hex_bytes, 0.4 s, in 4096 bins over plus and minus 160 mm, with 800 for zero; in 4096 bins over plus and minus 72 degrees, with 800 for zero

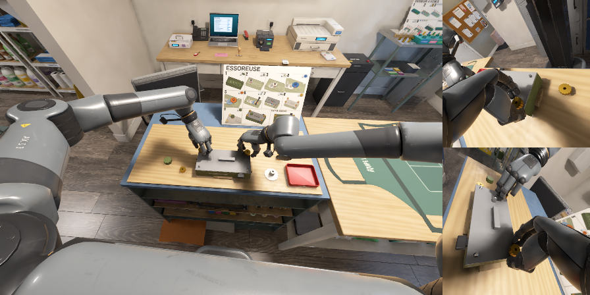R 114 558 396, 1 100 -1, -78 1 63, 33, tips 16 21 124, 26 71 125, 6 72 125, -13 40 66. L -90 558 410, 1 100 0, -72 0 69, 34, tips 17 -22 123, 26 -72 125, 6 -72 125, -13 -40 67. Base. Head 6 53. Camera 641, 0 80 60, 100 0 0

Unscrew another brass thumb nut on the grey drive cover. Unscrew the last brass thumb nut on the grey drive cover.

80C7FE7FD7FC801C7DA648008008008008008008008008008008008007E78207F97F8808C81A66800800800800800800800800800800800800800800800800800
